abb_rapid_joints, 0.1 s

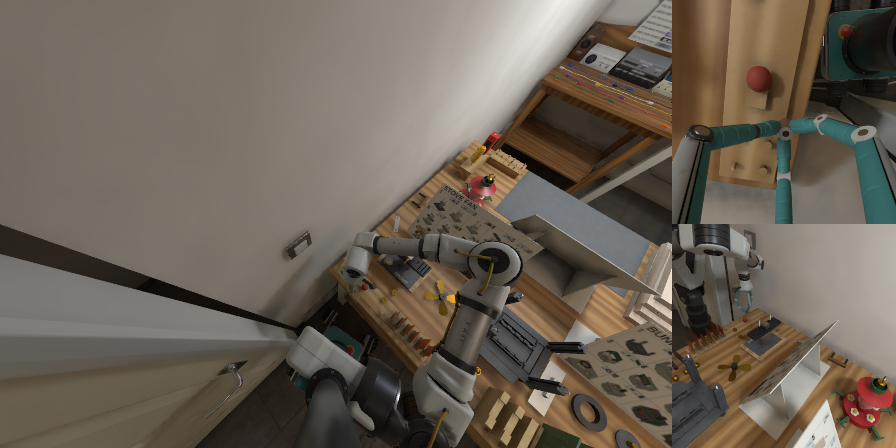R joints 114 2 -118 113 -81 58 138, 308 101 47, 0 0 -100, -83 56 0, 9, tips 0 -10 199, 11 7 199, -9 5 199. Torso joints 318. Base. Camera 84 32 1024, 39 26 -88, 54 -84 0
MoveAbsJ [113.6,2.0,-118.2,113.0,-80.5,57.8,137.6], vmax, fine, tool0;
g_MoveTo 8.9;
Set_thumb [0.0,-10.0,198.9];
Set_index [10.9,6.6,199.2];
Set_middle [-8.6,4.8,199.3];
Set_torso [317.6];
Set_base [0.0,0.0,0.0];

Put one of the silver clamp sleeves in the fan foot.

MoveAbsJ [115.6,6.2,-116.6,112.9,-77.3,60.3,133.5], vmax, fine, tool0;
g_MoveTo 0.0;
Set_thumb [0.0,-0.3,195.5];
Set_index [-3.5,-1.6,193.6];
Set_middle [4.7,-2.7,193.9];
Set_base [-0.1,0.1,0.0];
